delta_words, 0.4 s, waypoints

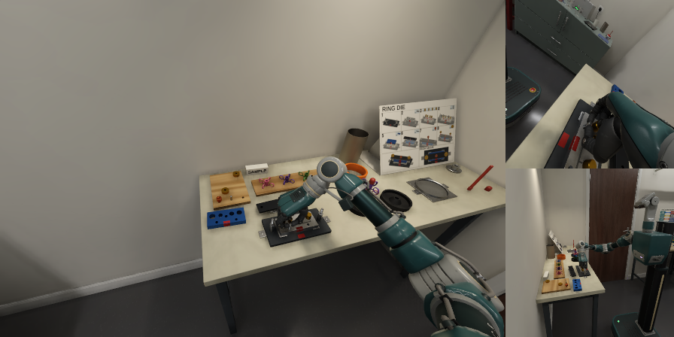R 112 515 359, -5 100 -4, -97 -6 -25, 0, tips 18 35 106, 19 54 109, 7 44 68, -10 41 60, -21 40 55. Base. Head -11 38. Camera 552, 0 62 79, 100 0 0

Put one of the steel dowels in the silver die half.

R down 5 tipleft 1t501503499i500497498m500500499r500500500l501500500 B500500500 E501500
